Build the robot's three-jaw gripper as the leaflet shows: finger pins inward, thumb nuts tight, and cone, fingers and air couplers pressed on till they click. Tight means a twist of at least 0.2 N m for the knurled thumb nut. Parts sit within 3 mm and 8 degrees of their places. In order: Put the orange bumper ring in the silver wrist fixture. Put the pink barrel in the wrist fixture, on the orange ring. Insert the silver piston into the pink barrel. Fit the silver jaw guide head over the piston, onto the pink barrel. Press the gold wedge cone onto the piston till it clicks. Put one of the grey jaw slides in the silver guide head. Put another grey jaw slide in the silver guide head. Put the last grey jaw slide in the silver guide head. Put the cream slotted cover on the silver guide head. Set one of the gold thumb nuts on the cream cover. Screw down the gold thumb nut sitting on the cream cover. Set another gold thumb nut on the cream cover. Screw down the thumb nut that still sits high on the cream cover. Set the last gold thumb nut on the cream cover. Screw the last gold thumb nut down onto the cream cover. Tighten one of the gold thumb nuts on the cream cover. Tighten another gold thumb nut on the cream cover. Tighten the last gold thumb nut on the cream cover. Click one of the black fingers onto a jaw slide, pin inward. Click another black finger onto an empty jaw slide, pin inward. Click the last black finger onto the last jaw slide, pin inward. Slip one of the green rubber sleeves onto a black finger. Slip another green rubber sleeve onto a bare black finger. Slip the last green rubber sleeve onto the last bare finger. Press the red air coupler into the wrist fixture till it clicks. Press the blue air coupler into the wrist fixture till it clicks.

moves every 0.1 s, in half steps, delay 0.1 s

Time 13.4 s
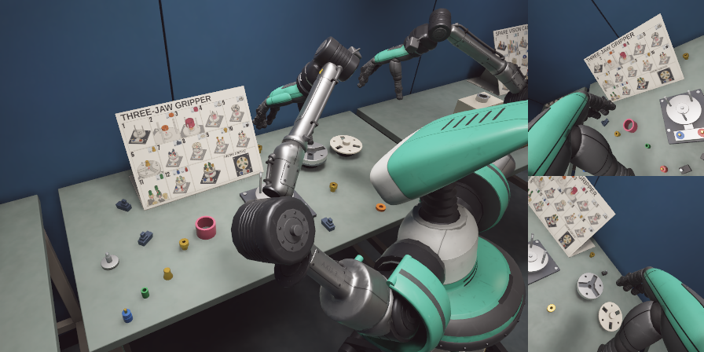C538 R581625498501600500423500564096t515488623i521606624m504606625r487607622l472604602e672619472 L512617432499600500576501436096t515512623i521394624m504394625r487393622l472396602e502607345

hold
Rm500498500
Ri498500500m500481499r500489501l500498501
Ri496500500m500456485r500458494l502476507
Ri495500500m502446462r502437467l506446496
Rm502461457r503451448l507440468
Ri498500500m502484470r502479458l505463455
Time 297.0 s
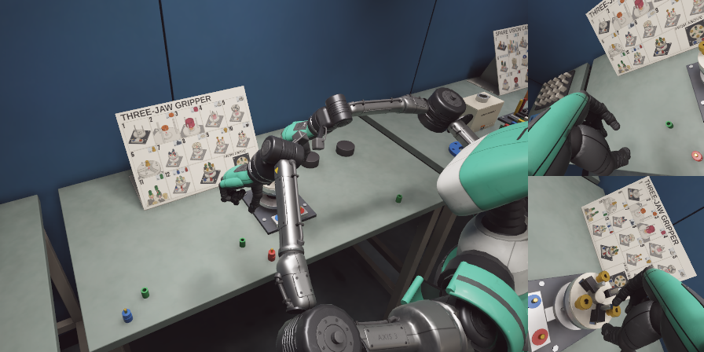C538 R521666470505598521407497537016t515525624i515569626m506543573r490541564l478540558e624632484 L488655411499600499581500441016t515475624i515431626m506457574r490460566l478461560e518636317

R609524511490460499500e619538545 L495600548503530501500
R609528513492460498500e623546535 L494602547500530500500
R610530515492460498500l500499501e621544522 L493600548501530502500
R609530513491460497500 L493598545503528501500
R609534513492460495500 L496594538503526501500
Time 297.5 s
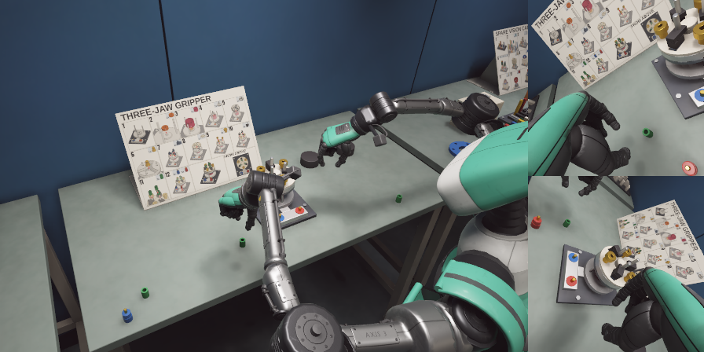C538 R552672473497599514400498499016t515525624i515569626m506544574r490540566l479539559e656641495 L486683425499600499559500419016t515475624i515431626m506457574r490460566l478461560e514644322

R607536512492460495500 L497574528501518502500
R609538513492460495500 L498552516501510502500
R609540513492460495500 L500526507
R609544513492460495500 L498508501500502500500e499498503
R606548513492460495500 Le501490502
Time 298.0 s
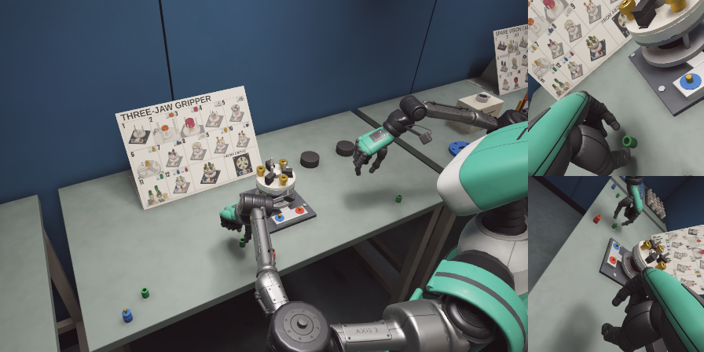C538 R580682476497600508407499464016t515525624i515569626m506544574r490540566l479539560e685653491 L485701431499600500547500412016t515475624i515431626m506457574r490460566l478461560e512651326

R603552512493462493500 L500498500
R597556511493464493500
R587560510494468494500
R562554508497476495500
R538544504498486497500
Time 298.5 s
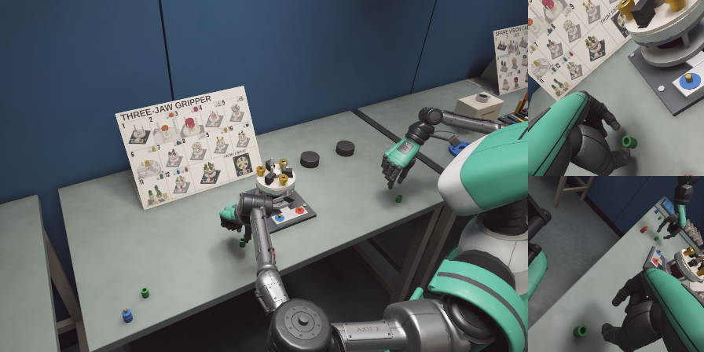C538 R605695479499600501423500436016t515525624i515569626m506544574r490540566l479539560e703658479 L485701431499600500546500411016t515475624i515431626m506457574r490460566l478461560e513649327

R516526502499494498500
R506510501
hold
hold
L500512500
L500526500
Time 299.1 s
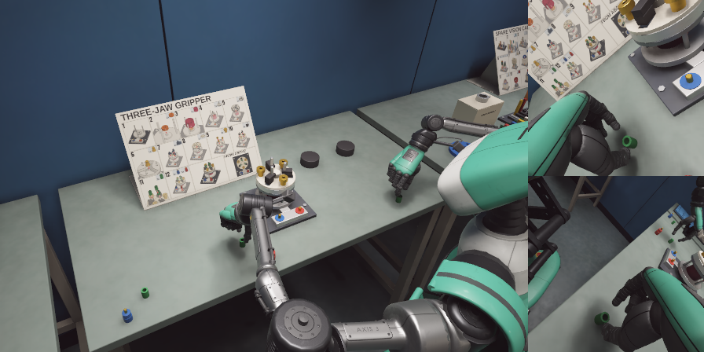C538 R610701479500600500427500432016t515525624i515569626m506544574r490540566l479539560e706658477 L485701431499600500546500411016t515475624i515431626m506457574r490460566l478461560e513649327

L500534500
L500530500
L502518499
hold
hold
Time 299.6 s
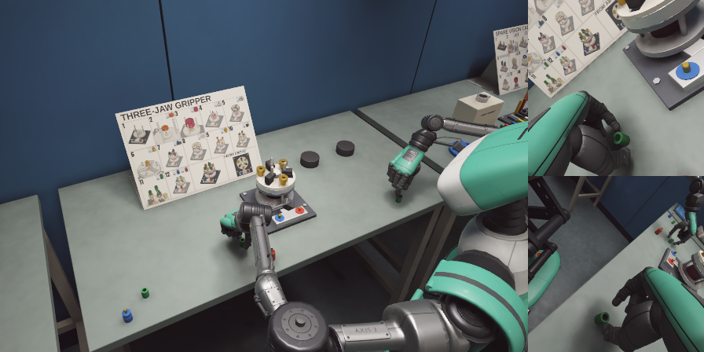C538 R610701479500600500427500432016t515525624i515569626m506544574r490540566l479539560e706658477 L485707431499600499546500411016t515475624i515431626m506457574r490460566l478461560e512652327

L500500500t500497500i500504500
Lt500495500i500506500
Li501506500
Lt500496500i501507500
Lt500496500i501506500
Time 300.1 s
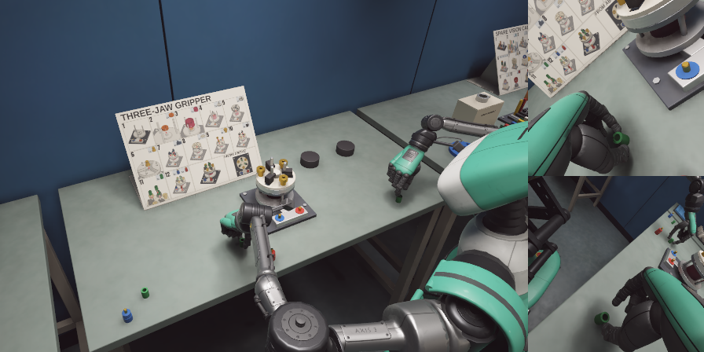C538 R610701479500600500427500432016t515525624i515569626m506544574r490540566l479539560e706658477 L485707431499600500546500411009t515470624i516437626m506457574r490460566l478461560e512652327

Lt500496500i501507500
Lt500499500i500503499
Lt500495498i500507497m500500498r500500498l501500498
Lm500500497r500500497
Lt500492498i501507498m500500497r500500497l501500497
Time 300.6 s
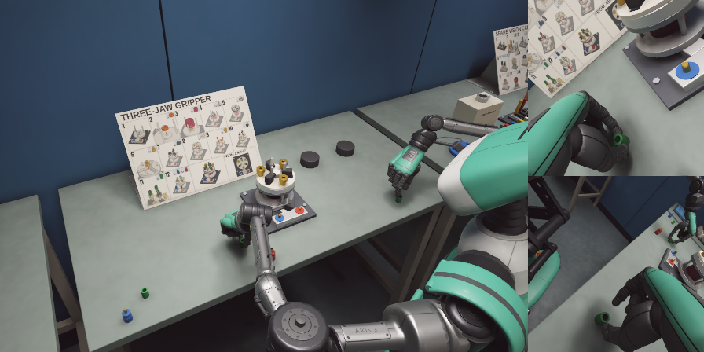C538 R610701479500600500427500432016t515525624i515569626m506544574r490540566l479539560e706658477 L485707431499600500546500411005t515469624i516442625m506456573r490460565l479461559e512652327

Lm500500497r500500497
Lm500500497r500500497l500500498
Lt500494499m500500497l500499498
L500496500
L500478500m500500497r500499498l500499498
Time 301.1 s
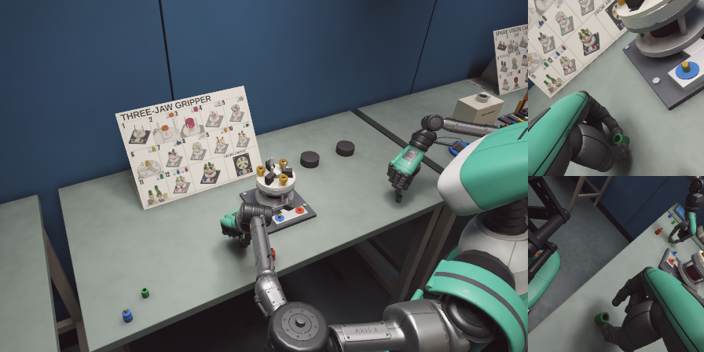C538 R610701479500600500427500432016t515525624i515569626m506544574r490540566l479539560e706658477 L485707431499600499546500411004t515468624i516442626m507456569r490460561l479460555e512652327

L501456502
L505430511
L510410527502500499500
L516402544e501458542
L524404556
